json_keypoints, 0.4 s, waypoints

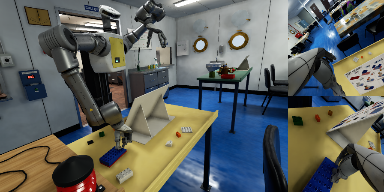R 339 -491 29, -5 -25 -97, 20 95 -25, 4, tips 17 35 123, 19 65 124, 7 47 80, -11 44 71. L 433 -42 542, -9 5 -99, -97 21 10, 104, tips 9 10 133, 25 -112 135, 6 -113 135, -11 -113 131. Base. Camera 683 -1054 477, -32 91 -27, 95 31 -8
{"right": {"points": [345.2, -460.7, 144.8, 336.8, -502.0, 31.8, 341.7, -479.2, 25.7], "thumb": [17.1, 35.4, 123.0], "index": [18.8, 64.7, 123.8], "middle": [6.6, 46.9, 80.0], "ring": [-10.8, 43.5, 71.0]}, "left": {"points": [443.8, -47.5, 661.0, 372.6, -28.4, 547.9, 492.8, -54.6, 535.4], "thumb": [8.8, 9.9, 133.1], "index": [24.9, -112.5, 134.8], "middle": [6.5, -112.6, 135.3], "ring": [-11.4, -113.2, 131.3]}, "base": [0.0, 0.0, 0.000]}

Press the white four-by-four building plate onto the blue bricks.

{"right": {"points": [343.2, -477.8, 178.5, 337.7, -502.9, 60.7, 342.4, -480.7, 58.0], "thumb": [18.1, 37.0, 122.7], "index": [18.7, 64.2, 123.8], "middle": [6.3, 46.8, 79.5], "ring": [-10.8, 43.5, 71.1]}, "left": {"points": [443.7, -47.7, 661.0, 372.4, -28.7, 547.9, 492.7, -54.9, 535.4]}}
